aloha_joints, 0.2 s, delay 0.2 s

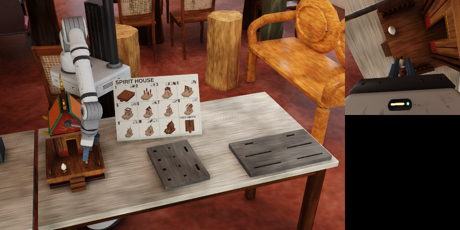R joints -56 59 76 -17 49 117, 456 503 116, 16 -17 -97, -75 -66 0, 18. Torso joints 608. Base. Camera 1240 1606 1105, -66 -54 -52, -62 79 -2
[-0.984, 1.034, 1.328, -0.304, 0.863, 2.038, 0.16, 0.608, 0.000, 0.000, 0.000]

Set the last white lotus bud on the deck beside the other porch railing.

[-0.978, 1.051, 1.318, -0.312, 0.858, 2.071, 0.00, 0.608, 0.000, 0.000, 0.000]
